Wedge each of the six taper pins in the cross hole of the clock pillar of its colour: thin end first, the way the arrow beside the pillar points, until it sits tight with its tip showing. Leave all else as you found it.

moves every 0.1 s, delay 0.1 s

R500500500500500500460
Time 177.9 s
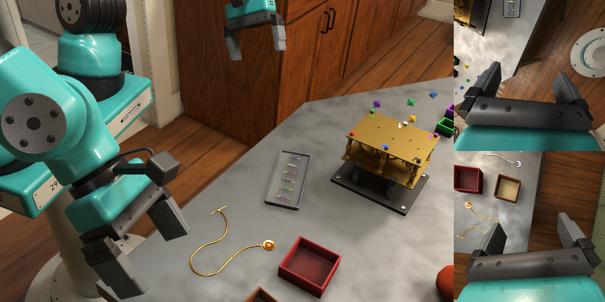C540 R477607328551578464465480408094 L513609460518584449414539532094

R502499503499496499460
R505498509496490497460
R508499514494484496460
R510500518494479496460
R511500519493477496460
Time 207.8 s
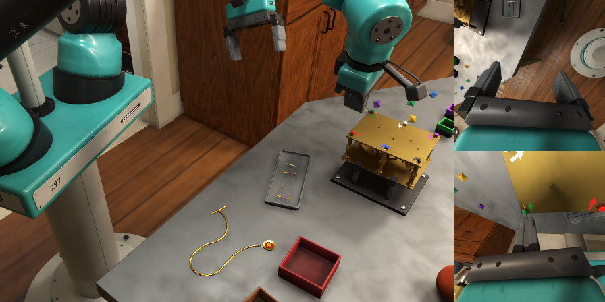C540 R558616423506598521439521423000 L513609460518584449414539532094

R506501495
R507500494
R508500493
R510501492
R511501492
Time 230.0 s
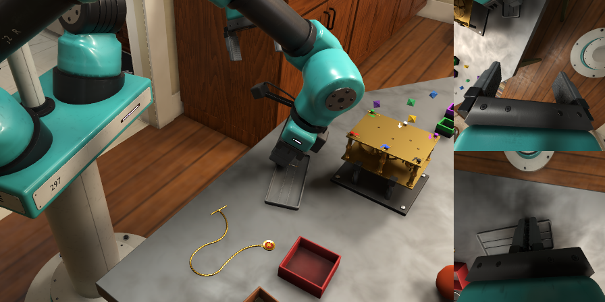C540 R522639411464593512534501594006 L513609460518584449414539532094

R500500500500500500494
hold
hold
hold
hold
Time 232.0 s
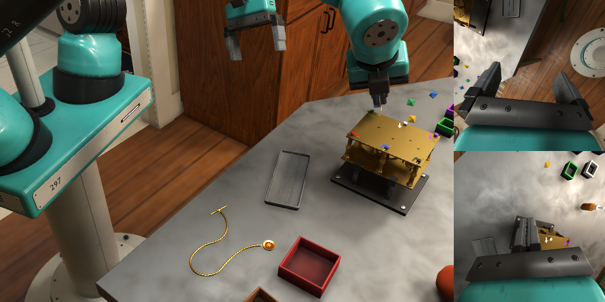C540 R570611423537588530592471473001 L513609460518584449414539532094

R505507500502504498500
hold
R500501500
hold
R501500500
R509501497
R517502494
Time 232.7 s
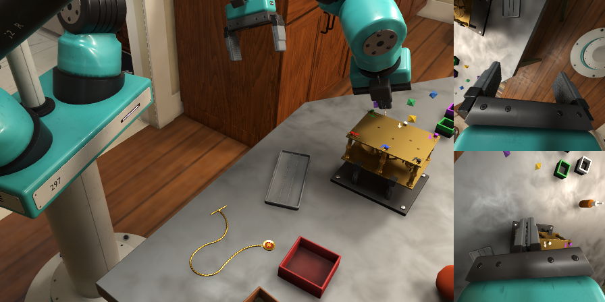C540 R572613423539587530590470469001 L513609460518584449414539532094

R517502493
R513501494
R509501496
R506502498
R502502498
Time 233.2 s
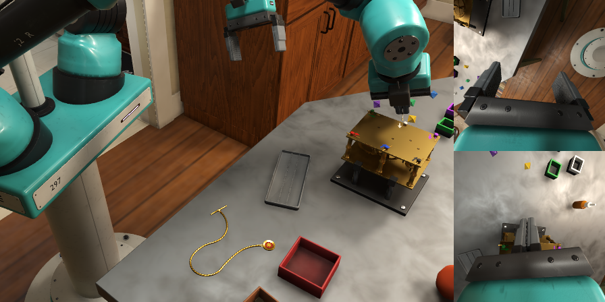C540 R579614420539587530590470469001 L513609460518584449414539532094

R501502497
R500501497
R499501497
R499501497
R499500497
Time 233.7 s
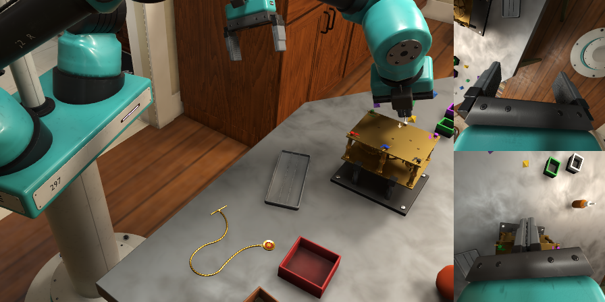C540 R580614419539587530590470469001 L513609460518584449414539532094

hold
hold
hold
R499500498
R499500497
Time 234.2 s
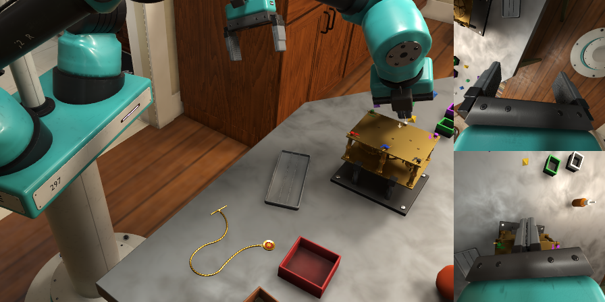C540 R579614418539587530590470469001 L513609460518584449414539532094

R499500496
R499501496
R499501496
R499500498500500500510
R500500500500500500507
